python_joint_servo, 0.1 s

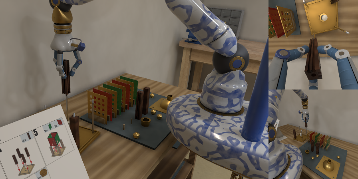R joints -33 43 -16 69 10 70 -38, 577 229 238, 0 -2 -100, 56 83 -2, 21, tips 0 -19 146, 16 9 146, -16 9 146. Torso joints 579. Base. Camera -58 820 542, 46 -80 -39, -85 -52 6
arm.servo_j([-0.579, 0.753, -0.274, 1.205, 0.181, 1.218, -0.660])
arm.gripper.move(0.021)
arm.move_thumb(0.000, -0.019, 0.146)
arm.move_index(0.016, 0.009, 0.146)
arm.move_middle(-0.016, 0.009, 0.146)
torso.move(0.579)
base.move(0.000, 0.000, 0.000)

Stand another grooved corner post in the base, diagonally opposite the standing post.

arm.servo_j([-0.581, 0.754, -0.271, 1.220, 0.183, 1.200, -0.657])
arm.gripper.move(0.006)
arm.move_thumb(0.000, -0.008, 0.141)
arm.move_index(0.006, 0.003, 0.141)
arm.move_middle(-0.005, 0.001, 0.140)
